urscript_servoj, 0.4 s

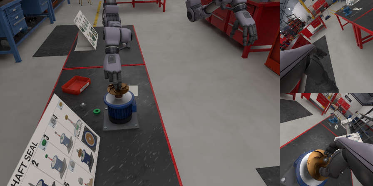R joints 10 5 89 -3 -63 13, 539 -328 1018, -1 0 -100, 98 -20 -1, 44, tips 15 17 124, 23 76 125, 5 76 125, -11 40 66, -27 38 59. L joints 14 12 109 11 -86 4, 532 326 1150, 0 0 -100, -100 0 0, 96, tips 15 12 123, 26 -105 124, 5 -106 125, -16 -106 122, -40 -102 103. Torso joints 699. Base. Camera 1353 -480 1520, -79 25 -56, 31 95 -1
servoj([0.1675, 0.0942, 1.5542, -0.0461, -1.0985, 0.2235]) # right
rq_move(138) # right
set_thumb([0.015, 0.017, 0.124]) # right
set_index([0.023, 0.076, 0.125]) # right
set_middle([0.005, 0.076, 0.125]) # right
set_ring([-0.011, 0.040, 0.066]) # right
set_little([-0.027, 0.038, 0.059]) # right
servoj([0.2361, 0.2060, 1.9106, 0.1894, -1.4943, 0.0685]) # left
rq_move(0) # left
set_thumb([0.015, 0.012, 0.123]) # left
set_index([0.026, -0.105, 0.124]) # left
set_middle([0.005, -0.106, 0.125]) # left
set_ring([-0.016, -0.106, 0.122]) # left
set_little([-0.040, -0.102, 0.103]) # left
set_torso([0.699])
set_base([0.000, 0.000, 0.0000])

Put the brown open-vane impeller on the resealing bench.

rq_move(191) # right
set_thumb([0.015, 0.029, 0.124]) # right
set_index([0.022, 0.065, 0.125]) # right
set_middle([0.005, 0.064, 0.125]) # right
